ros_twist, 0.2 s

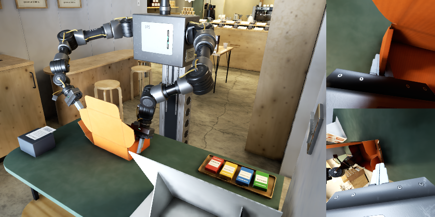R 538 -200 123, 0 71 -71, -1 -71 -71, 0. L 544 176 25, 39 0 -92, -1 -100 0, 8. Base. Camera 1262 775 672, -77 -49 -42, -55 84 2

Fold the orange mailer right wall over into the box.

right_twist: {linear: {x: -0.003, y: -0.046, z: -0.071}, angular: {x: -0.03, y: 0.03, z: 0.00}}
right_gripper: {position: 0.040}
left_twist: {linear: {x: 0.000, y: 0.000, z: 0.000}, angular: {x: 0.00, y: 0.00, z: 0.00}}
left_gripper: {position: 0.000}
cmd_vel: {linear: {x: 0.000, y: 0.000}, angular: {z: 0.00}}
